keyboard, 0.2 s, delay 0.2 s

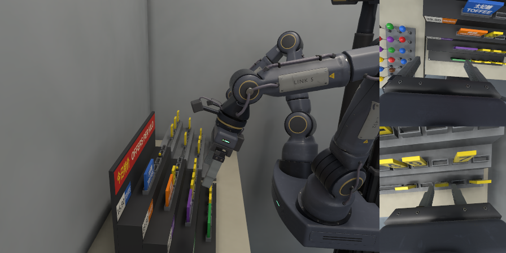R 129 522 1363, -34 94 3, 9 0 100, 42. L 51 346 674, -34 94 3, 9 0 100, 107. Base. Camera 620, 1 33 94, 100 -2 0

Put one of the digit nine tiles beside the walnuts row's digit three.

R> s1
